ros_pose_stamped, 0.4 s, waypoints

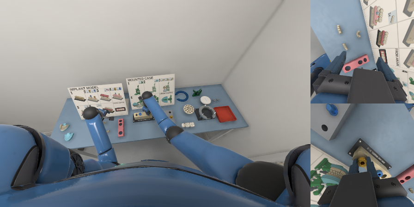R 535 87 932, 0 -1 -100, -89 46 0, 26. L 416 407 1011, 30 17 -94, 93 -29 24, 94. Base. Camera 101 4 1717, 56 4 -83, 6 -100 0
right_pose: {position: {x: 0.5351, y: 0.0874, z: 0.9320}, orientation: {x: 0.521, y: -0.854, z: 0.002, w: 0.002}}
right_gripper: {position: 0.0261}
left_pose: {position: {x: 0.4158, y: 0.4067, z: 1.0113}, orientation: {x: 0.783, y: 0.597, z: 0.171, w: 0.024}}
left_gripper: {position: 0.0940}
base: {forward: 0.0000, left: 0.0000, turn_left: 0.000}

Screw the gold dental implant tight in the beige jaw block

right_pose: {position: {x: 0.5350, y: 0.0894, z: 0.9320}, orientation: {x: 0.413, y: -0.911, z: 0.002, w: 0.002}}
right_gripper: {position: 0.0411}
left_pose: {position: {x: 0.4161, y: 0.4073, z: 1.0115}, orientation: {x: 0.783, y: 0.597, z: 0.171, w: 0.024}}
base: {forward: 0.0004, left: 0.0000, turn_left: 0.000}
